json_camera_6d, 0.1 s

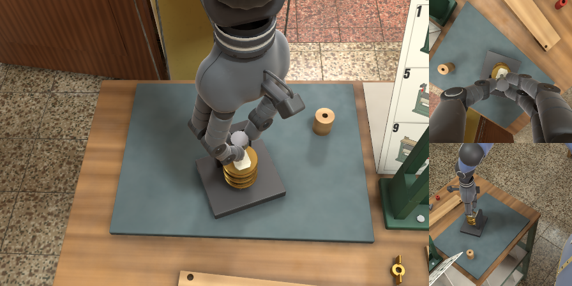R 37 -11 566, 4 53 85, -84 48 -26, 14, tips 0 -18 176, 15 19 178, -15 19 178. Camera 642, -7 -51 -86
{"arm": {"position": [0.037, -0.011, 0.566], "rotation": [0.547, 0.698, -0.463, -0.836, 0.484, -0.259], "gripper": 0.014, "thumb": [0.000, -0.018, 0.176], "index": [0.015, 0.019, 0.178], "middle": [-0.015, 0.019, 0.178]}}

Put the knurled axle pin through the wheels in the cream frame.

{"arm": {"position": [0.038, -0.007, 0.570], "rotation": [0.547, 0.698, -0.463, -0.836, 0.483, -0.259], "gripper": 0.000, "thumb": [0.000, -0.007, 0.172], "index": [0.015, 0.010, 0.175], "middle": [-0.015, 0.010, 0.175]}}
